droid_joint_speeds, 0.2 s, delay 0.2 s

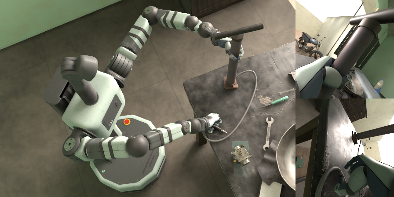R joints 114 -14 45 71 13 -5 -75, 562 171 908, 40 -6 -91, 16 99 1, 17, tips 13 19 90, 14 60 92, 6 36 62, -8 34 56. L joints 147 88 47 99 12 -11 0, 570 386 1215, 53 -85 -3, -85 -53 -6, 0, tips 14 -33 102, 17 -48 103, 3 -39 102, -10 -42 101. Torso joints 701. Camera 717 -359 2584, -28 30 -91, 90 41 -15

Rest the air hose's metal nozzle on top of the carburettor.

[-0.04, -0.02, -0.02, -0.03, -0.01, 0.01, -0.01, 0.80, 0.000, 0.000, 0.000, 0.000, 0.000, 0.000, 0.000, 0.000, 0.000, 0.000, 0.000, 0.000, 0.00, 0.00, 0.00, 0.00, 0.00, 0.00, 0.00, 1.00, 0.000, 0.000, 0.000, 0.000, 0.000, 0.000, 0.000, 0.000, 0.000, 0.000, 0.000, 0.000, 0.000]
